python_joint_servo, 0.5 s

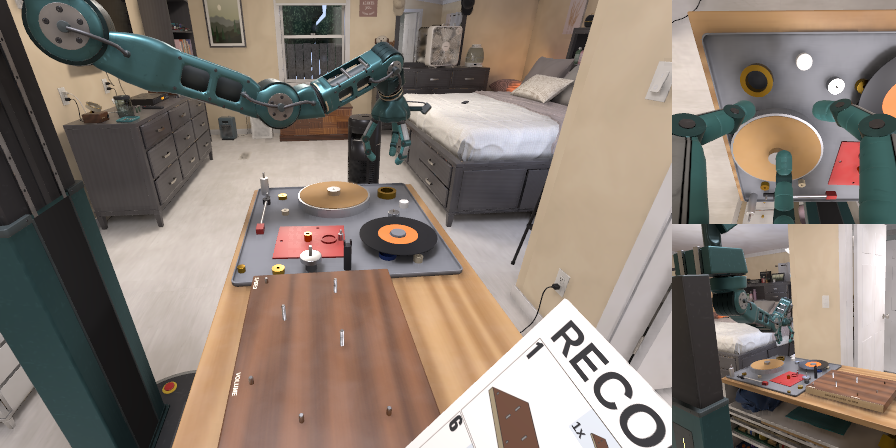R joints -17 61 53 26 -83 142, 656 232 143, -1 0 -100, -51 -86 1, 64, tips 0 -41 153, 35 20 152, -35 20 152. Torso joints 715. Base. Camera 445 -671 423, 7 88 -47, 100 -8 -1
arm.servo_j([-0.305, 1.058, 0.922, 0.451, -1.447, 2.477])
arm.gripper.move(0.064)
arm.move_thumb(0.000, -0.041, 0.153)
arm.move_index(0.035, 0.020, 0.152)
arm.move_middle(-0.035, 0.020, 0.152)
torso.move(0.715)
base.move(0.000, 0.000, 0.000)

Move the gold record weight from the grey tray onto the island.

arm.servo_j([-0.380, 1.185, 0.622, 0.379, -1.216, 2.555])
arm.gripper.move(0.065)
arm.move_index(0.036, 0.020, 0.153)
